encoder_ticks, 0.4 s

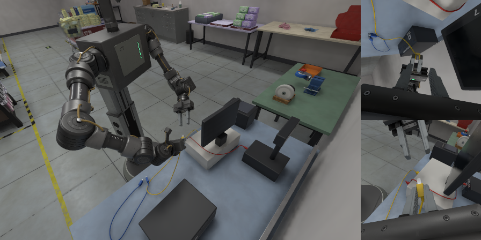R joints 77 54 -115 88 -8 39 -154, 534 -236 223, 8 88 -47, 90 13 41, 14. L joints 30 -1 -38 97 -50 -41 8, 513 -153 265, 36 -81 -45, 87 13 47, 36. Torso joints 893. Base. Camera 790 -741 871, -34 66 -67, 91 41 -6
2927,2658,741,3049,1952,2488,299,14,2384,2042,1615,3155,1483,1587,2142,36,893,0,0,2048

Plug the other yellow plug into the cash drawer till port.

2911,2642,759,3020,1978,2553,291,0,2373,2035,1616,3158,1497,1582,2146,36,893,0,0,2048
